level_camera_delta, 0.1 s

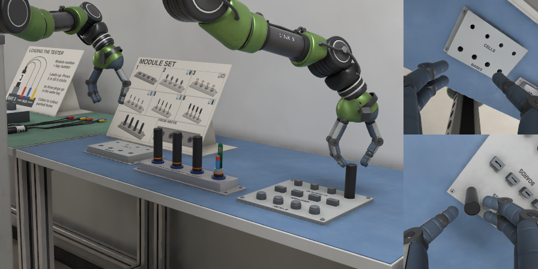R 342 292 1217, -1 100 0, -100 -1 -5, 33, tips 0 -26 146, 12 25 146, -12 25 146. L -267 221 1630, 0 100 2, 96 1 -29, 60, tips 0 39 146, 12 -38 147, -12 -38 147. Base. Camera 388, 0 20 98, 100 -2 0

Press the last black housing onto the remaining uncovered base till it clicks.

R500516501500500499501t500500500i500500500m500500500 L500500500500500500501t500500500i500500500m500501500 B500500500
